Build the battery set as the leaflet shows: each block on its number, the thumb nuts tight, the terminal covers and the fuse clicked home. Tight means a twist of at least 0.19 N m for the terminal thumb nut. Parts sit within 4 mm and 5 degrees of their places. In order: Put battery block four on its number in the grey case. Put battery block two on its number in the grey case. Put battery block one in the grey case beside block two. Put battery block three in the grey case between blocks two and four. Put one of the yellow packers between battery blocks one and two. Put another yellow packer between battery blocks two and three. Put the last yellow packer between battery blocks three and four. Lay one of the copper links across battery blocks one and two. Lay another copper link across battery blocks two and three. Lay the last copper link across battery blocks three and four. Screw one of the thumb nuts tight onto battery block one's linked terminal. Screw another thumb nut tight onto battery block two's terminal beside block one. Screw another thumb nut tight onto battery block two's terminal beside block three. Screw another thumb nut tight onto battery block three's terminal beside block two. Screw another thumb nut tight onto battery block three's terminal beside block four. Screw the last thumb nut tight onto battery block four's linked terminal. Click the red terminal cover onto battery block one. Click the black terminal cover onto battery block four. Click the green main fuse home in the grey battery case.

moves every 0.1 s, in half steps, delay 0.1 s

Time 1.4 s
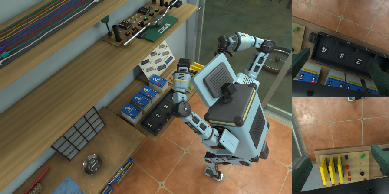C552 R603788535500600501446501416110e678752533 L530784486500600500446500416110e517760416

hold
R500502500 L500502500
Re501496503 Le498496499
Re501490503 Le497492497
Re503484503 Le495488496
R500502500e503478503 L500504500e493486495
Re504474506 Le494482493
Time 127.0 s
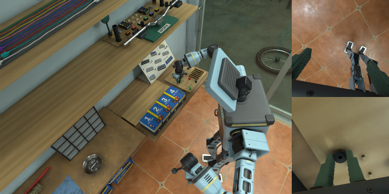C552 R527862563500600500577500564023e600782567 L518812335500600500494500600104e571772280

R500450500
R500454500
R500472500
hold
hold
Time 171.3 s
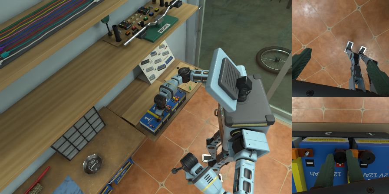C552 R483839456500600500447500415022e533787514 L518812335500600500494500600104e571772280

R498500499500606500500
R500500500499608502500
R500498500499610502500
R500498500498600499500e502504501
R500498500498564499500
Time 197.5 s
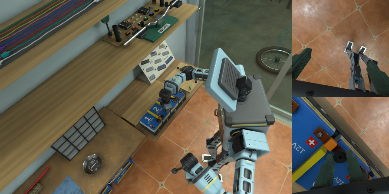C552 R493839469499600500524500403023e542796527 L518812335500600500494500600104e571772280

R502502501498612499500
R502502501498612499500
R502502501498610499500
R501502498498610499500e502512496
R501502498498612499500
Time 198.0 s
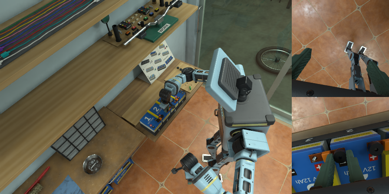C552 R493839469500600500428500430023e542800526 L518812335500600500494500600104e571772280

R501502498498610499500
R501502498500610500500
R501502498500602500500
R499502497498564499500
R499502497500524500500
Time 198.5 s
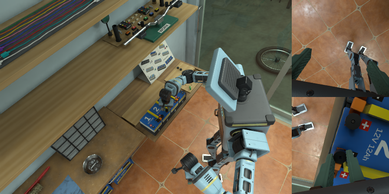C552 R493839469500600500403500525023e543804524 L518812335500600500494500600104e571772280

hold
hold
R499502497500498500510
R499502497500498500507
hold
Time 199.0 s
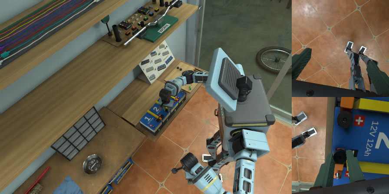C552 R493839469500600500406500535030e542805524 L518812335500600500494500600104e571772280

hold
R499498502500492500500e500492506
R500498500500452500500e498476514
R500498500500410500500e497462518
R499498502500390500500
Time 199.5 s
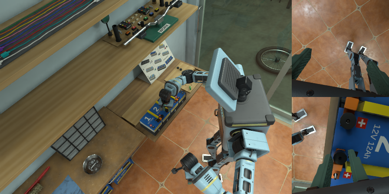C552 R493839469500600500402500520030e542803525 L518812335500600500494500600104e571772280

R502500501500386500500
R500500500500386500500
R500498500500388500500e500482506
R500500500500386500500
R500500500500386500500
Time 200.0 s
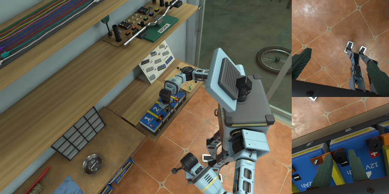C552 R493839469500600500427500432030e542797527 L518812335500600500494500600104e571772280

R500502500500386500500
R500500500500386500500
R500500500500386500500e498484504
R500500500500386500500
R500500500500388500500
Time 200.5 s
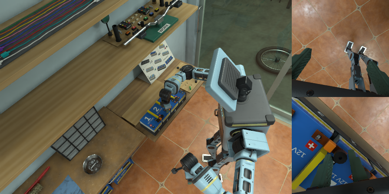C552 R493839469500600500535500406030e541793528 L518812335500600500494500600104e571772280

R500500500500388500500
R500500500500388500500
R500500500499388502500e498486504
R500500500499386502500
R499500502502388501500
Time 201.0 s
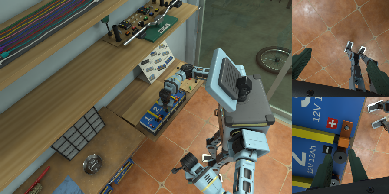C552 R493839469500600499599500485030e541791528 L518812335500600500494500600104e571772280

R500500500502388501500
R500500500500386500500
R500500500500388500500e501488503
R500500500500396500500
R500500500500434500500
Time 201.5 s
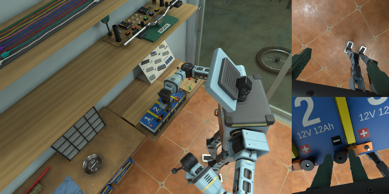C552 R493839469500600500560500580030e541789529 L518812335500600500494500600104e571772280

R500502500500476500470
hold
hold
hold
hold
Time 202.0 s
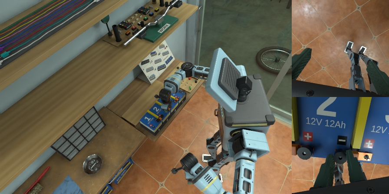C552 R493839469500600500535500594023e541788529 L518812335500600500494500600104e571772280

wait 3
R501498503
hold
hold
R501498503500544500500
R501498503500590500500
R501498503500606500500
R501498503500610500500e500502500
R501498503500610500500
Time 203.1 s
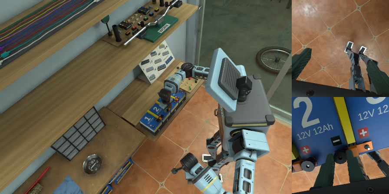C552 R493839469500600500577500564023e541790529 L518812335500600500494500600104e571772280

R501498503500610500500
R501498503500610500500
R499498502500608500500e501504498
R499498502501610498500
R499498502501610498500
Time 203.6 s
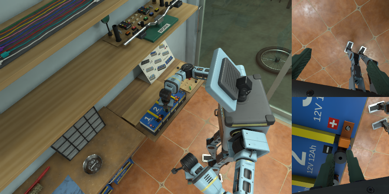C552 R493839469499600500595500468023e541791528 L518812335500600500494500600104e571772280

R499498502500610500500
R499498502500610500500e500506500
R499498502500608500500
R499498502500608500500
R499498502500610500500
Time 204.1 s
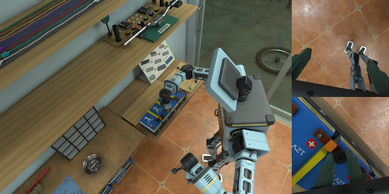C552 R493839469500600500522500402023e541794528 L518812335500600500494500600104e571772280

R499498502500610500500
R499496502500608500500e500506500
R499496502500608500500
R499496502500610500500
R499496502500610500500
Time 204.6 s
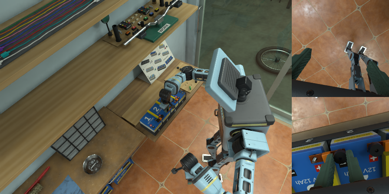C552 R493839469500600500436500423023e542797527 L518812335500600500494500600104e571772280

R499496502500608500500e502508496
R499496502500600500500
R499496502500562500500
R499496502500524500500
hold
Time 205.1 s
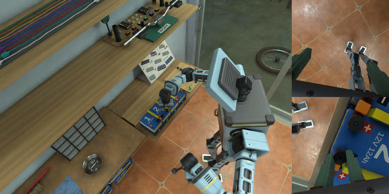C552 R493839469500600500401500511022e542800526 L518812335500600500494500600104e571772280

hold
R499496502500500500510
R499496502500500500508
hold
hold
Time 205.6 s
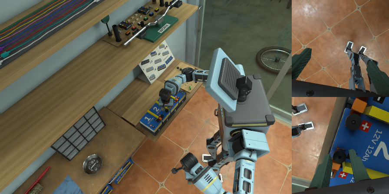C552 R493839469500600499401500513030e542800526 L518812335500600500494500600104e571772280

R501502498500492500500
R502500501500452500500
R502500501502408501500
R500498500502390501500e498482506
R498500499500388500500
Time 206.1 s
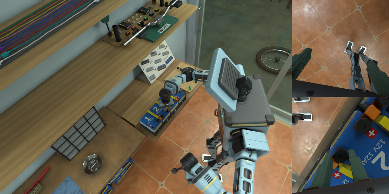C552 R493839469500600500403500478030e542799526 L518812335500600500494500600104e571772280

R500500500500388500500
R500500500500388500500
R500498500500386500500e500482506
R500500500500386500500
R500500500500386500500
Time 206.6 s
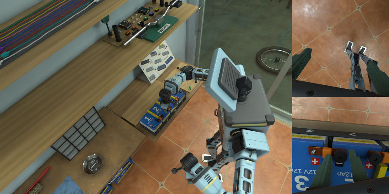C552 R493839469500600500472500404030e541795527 L518812335500600500494500600104e571772280

R500500500500388500500
R500498500500386500500
R500500500500388500500e500486504
R500500500500386500500
R500498500499386502500
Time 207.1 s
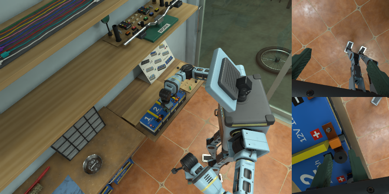C552 R493839469500600500571500430030e541792528 L518812335500600500494500600104e571772280

R500500500500388500500
R499500502500388500500e499488502
R500500500500388500500
R500500500499386502500
R500502500499386502500
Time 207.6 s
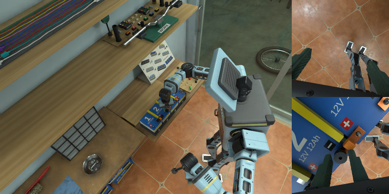C552 R493839469500600500596500528030e541789529 L518812335500600500494500600104e571772280

R499500502502386501500e499488502
R500498500502386501500
R501498498500394500500
R501500498498434499500
R500500500500476500470
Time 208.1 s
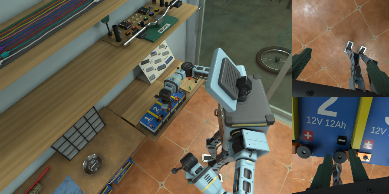C552 R493839469500600500523500597030e541788529 L518812335500600500494500600104e571772280

hold
hold
hold
hold
hold
R501500503500546500500
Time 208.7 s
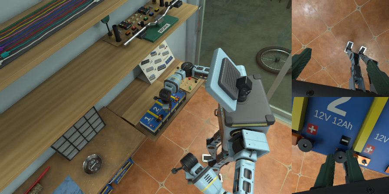C552 R493839469500600500512500599022e541788529 L518812335500600500494500600104e571772280

R501500503500592500500
R499500502500606500500e502502501
R499500502500608500500
R501500503500608500500
R501500503500610500500
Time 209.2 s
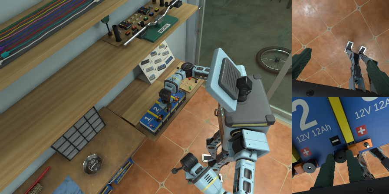C552 R493839469500600500582500557022e541789529 L518812335500600500494500600104e572772280

R501500503500610500500e500504500
R501500503500608500500
R501500503500608500500
R501500503500608500500
R501500503500608500500
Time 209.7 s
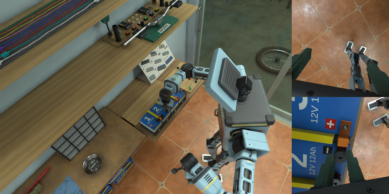C552 R493839469499600500592500460022e541791528 L518812335500600500494500600104e571772280

R501500503499610497500e500504500
R501500503499610497500
R501500503500608500500
R501500503500608500500
R501498503498608499500
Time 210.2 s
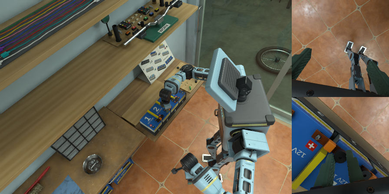C552 R493839469499600500513500401022e541793528 L518812335500600500494500600104e571772280

R499498502498608499500
R499498502500608500500e501506498
R499498502500608500500
R499498502500610500500
R499498502500608500500
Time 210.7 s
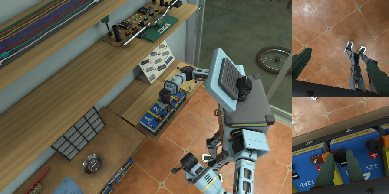C552 R493839469500600500423500437022e542796527 L518812335500600500494500600104e571772280

R499498502500600500500
R499498502500562500500e500502500
R499498502500522500500
hold
hold
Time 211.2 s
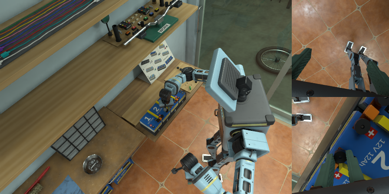C552 R493839469500600500400500490022e542799526 L518812335500600500494500600104e571772280

R499498502500500500510
R499498502500500500508
hold
hold
R501500498500492500500
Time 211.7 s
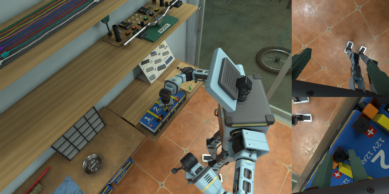C552 R493839469500600500400500491030e542798527 L518812335500600500494500600104e571772280

R501500498500452500500
R500500500500408500500
R500500500500390500500
R502500501500386500500e500484504
R500500500500386500500
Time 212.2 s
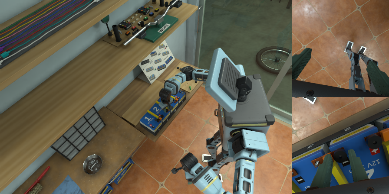C552 R493839469500600500428500430030e542797527 L518812335500600500494500600104e571772280

R500498500500388500500
R500502500500388500500
R500500500499388502500e498486506
R500500500499386502500
R500500500502388501500
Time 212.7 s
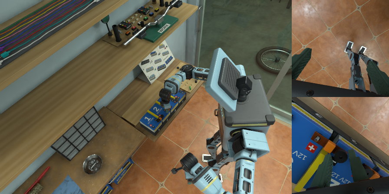C552 R493839469500600499526500403030e542794528 L518812335500600500494500600104e571772280

R500498500502386501500
R500500500500386500500
R500500500500386500500e499486502
R500500500500388500500
R500500500500386500500
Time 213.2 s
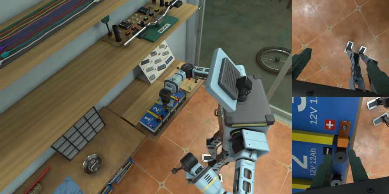C552 R493839469500600500597500477030e541791528 L518812335500600500494500600104e571772280

R500500500500386500500
R500500500499386502500e499488502
R500500500499388502500
R499500502502388501500
R500500500502386501500
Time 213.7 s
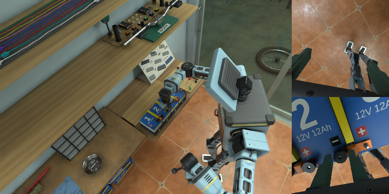C552 R493839469500600500567501574030e541789529 L518812335500600500494500600104e571772280

R500500500500388500500
R500500500500396500500e498490504
R500500500500434500500
R500500500500476500470
hold
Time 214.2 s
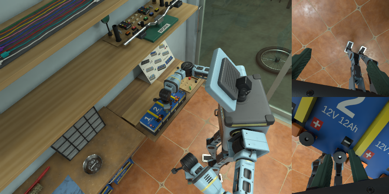C552 R493839469500600500490500600030e541787529 L518812335500600500494500600104e571772280

hold
hold
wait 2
R501500503500546500500
R501500503500590500500
R501500503500606500500
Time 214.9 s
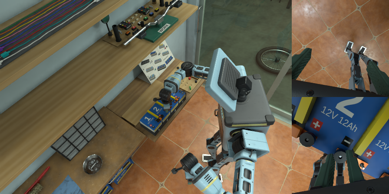C552 R493839469500600500504500600022e541787529 L518812335500600500494500600104e571772280

R499500502500608500500
R499498502500610500500e501500498
R501498503500608500500
R501498503500608500500
R501498503500610500500
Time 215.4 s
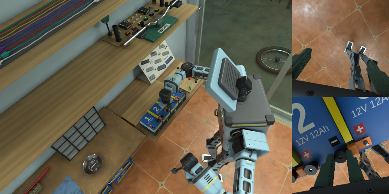C552 R493839469500600500586500551022e541789529 L518812335500600500494500600104e572772280

R501498503498610499500
R501498503498610499500e500504500
R501498503500610500500
R501498503501610498500
R501498503499608497500
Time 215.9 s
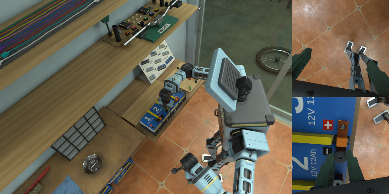C552 R493839469499600500592501462022e541791529 L518812335500600500494500600104e571772280

R501498503498608499500
R501498503500608500500e501504498
R501498503501610498500
R499498502498610499500
R499498502498608499500
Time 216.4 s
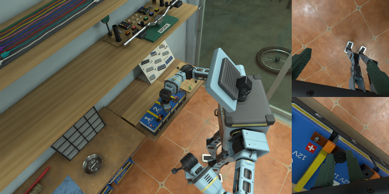C552 R493839469500600500505500400022e541794528 L518812335500600500494500600104e572772280

R499498502500608500500e501506498
R499498502500610500500
R499498502498610499500
R499498502500602500500
R499498502500566500500
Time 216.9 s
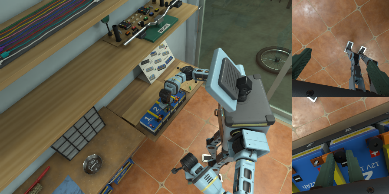C552 R493839469500600500418500442022e542797527 L518812335500600500494500600104e571772280

hold
R500498500500508500500
R500498500500506500500
hold
R500498500500504500510
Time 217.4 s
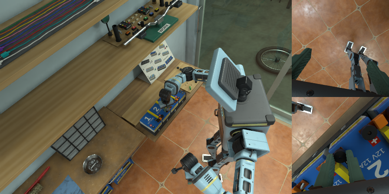C552 R493839469500600500406500467022e542798526 L518812335500600500494500600104e571772280

R500498500500504500508
hold
hold
R502496501
R504476506500496500500e499482508
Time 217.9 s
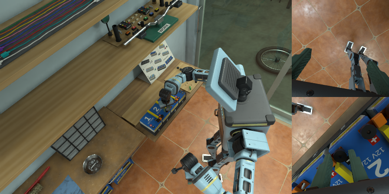C552 R493839469500600500405500468030e542798526 L518812335500600500494500600104e571772280

R508458518500488500506e502464520
R521464550500464500500e524468547
R537480580500442500500e547482571
R543494595500432500500e563490579
R546500599500428500500
